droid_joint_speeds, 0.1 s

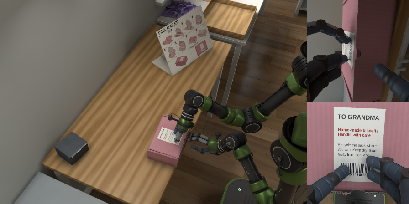R joints -26 22 104 35 -100 113, 549 62 875, 24 3 -97, 20 -98 2, 24, tips 0 -21 146, 12 20 147, -12 21 147. L joints -39 -17 133 -20 -89 35, 465 63 863, 95 0 -31, -31 0 -95, 46, tips 0 32 145, 12 -31 147, -12 -31 147. Torso joints 516. Base. Camera 278 949 2156, 27 -61 -75, -91 -41 0

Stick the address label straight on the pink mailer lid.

[0.00, -0.01, -0.02, 0.00, 0.02, -0.01, 0.81, 0.000, 0.000, 0.000, 0.000, 0.000, 0.000, 0.000, 0.000, 0.000, 0.00, 0.00, 0.00, 0.00, 0.00, 0.00, 0.63, 0.000, 0.000, 0.000, 0.000, 0.000, 0.000, 0.000, 0.000, 0.000, 0.000, 0.000, 0.000, 0.00]
